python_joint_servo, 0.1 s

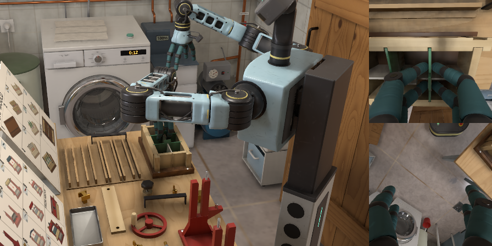R joints 84 34 -60 80 -100 115 132, 539 -206 228, 0 0 -100, 0 100 0, 112, tips 19 -66 131, 19 66 131, -19 66 131, -19 -66 131. L joints 90 35 -98 110 -92 84 33, 416 89 70, -2 2 -100, 74 -67 -3, 4, tips 19 9 131, 19 -11 131, -19 -11 131, -19 9 131. Torso joints 703. Base. Camera -449 1347 955, 46 -75 -48, -84 -54 4
right.servo_j([1.474, 0.602, -1.055, 1.394, -1.745, 2.006, 2.303])
right.gripper.move(0.112)
right.move_thumb(0.019, -0.066, 0.131)
right.move_index(0.019, 0.066, 0.131)
right.move_middle(-0.019, 0.066, 0.131)
right.move_ring(-0.019, -0.066, 0.131)
left.servo_j([1.579, 0.603, -1.716, 1.913, -1.604, 1.458, 0.579])
left.gripper.move(0.004)
left.move_thumb(0.019, 0.009, 0.131)
left.move_index(0.019, -0.011, 0.131)
left.move_middle(-0.019, -0.011, 0.131)
left.move_ring(-0.019, 0.009, 0.131)
torso.move(0.703)
base.move(0.000, 0.000, 0.000)

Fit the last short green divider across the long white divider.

right.servo_j([1.474, 0.603, -1.055, 1.396, -1.745, 2.006, 2.304])
left.servo_j([1.628, 0.612, -1.670, 1.907, -1.541, 1.515, 0.559])
left.gripper.move(0.040)
left.move_thumb(0.019, 0.028, 0.130)
left.move_index(0.019, -0.028, 0.131)
left.move_middle(-0.019, -0.028, 0.131)
left.move_ring(-0.019, 0.028, 0.130)
